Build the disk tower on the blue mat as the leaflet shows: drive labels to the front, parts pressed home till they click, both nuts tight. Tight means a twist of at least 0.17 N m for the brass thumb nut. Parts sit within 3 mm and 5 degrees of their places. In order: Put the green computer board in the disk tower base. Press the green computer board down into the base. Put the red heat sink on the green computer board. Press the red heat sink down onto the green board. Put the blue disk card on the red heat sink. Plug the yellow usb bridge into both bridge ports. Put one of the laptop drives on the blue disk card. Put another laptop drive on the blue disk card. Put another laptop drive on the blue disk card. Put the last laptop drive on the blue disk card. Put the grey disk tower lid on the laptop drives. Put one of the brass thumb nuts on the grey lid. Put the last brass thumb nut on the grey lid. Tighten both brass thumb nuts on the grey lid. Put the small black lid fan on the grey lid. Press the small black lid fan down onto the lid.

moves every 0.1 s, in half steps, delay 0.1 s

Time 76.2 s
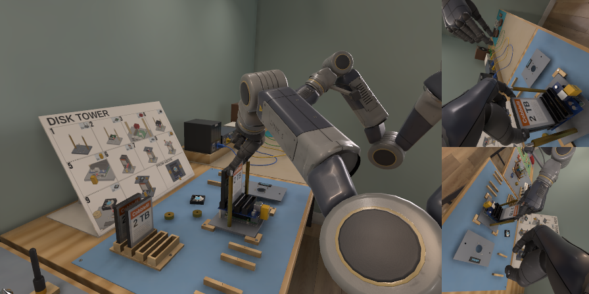C515 R549536438466588532432500427016t516525624i515569625m506543574r490540566l478539559e628549434 L511551399458588520457500410043t515493624i515414625m506455563r490457556l478458551e537536298

L502520498t502461492i504539491
L501524496t503460492i504540491
L501522496
L501520496
hold
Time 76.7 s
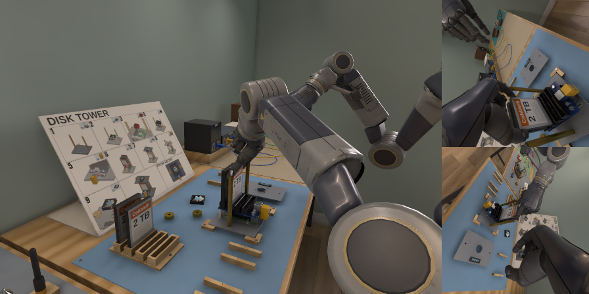C515 R549536437466588532432500427016t516525624i515569625m506543574r490540566l478539559e628549434 L511554399457588521457501410042t513493624i515415625m506455563r490457556l478458551e539538298

L500518498
hold
L500516498t504469496i502531495
L502508498t502489500i501511500
L502502498498500500500t500501500i500499500
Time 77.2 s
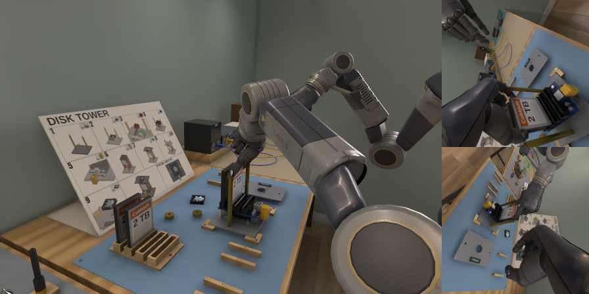C515 R549536437466588532432500427016t516525624i515569625m506543574r490540566l478539559e628549434 L512554399457588521457501410043t512493624i514414625m506455563r490457556l478458551e539538298

Lt500502500i501498500
L500498498
L497478496t500502500i500498500
L490460492t501508500i500493500m500501503r500501502l500501501
L461460476t502510500i500491500m500500506r500500504l501503503
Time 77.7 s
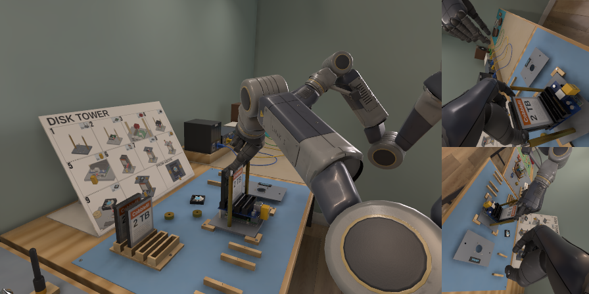C515 R549536438466588532432500427016t516525624i515569625m506543574r490540566l478539559e627549434 L511552398457588521457500410047t512495624i515410625m506455563r490457556l478458551e538537298

L432472461t502506500m500500506r500501504l501502505
L416490452500502498500t501501500i500499500m500500506r500503504l500501503
L414504448t501498500i500502500m500501505r500503504l500500502
L415512444m500501504r500501505l500500502
L415516444i500501500e489482482
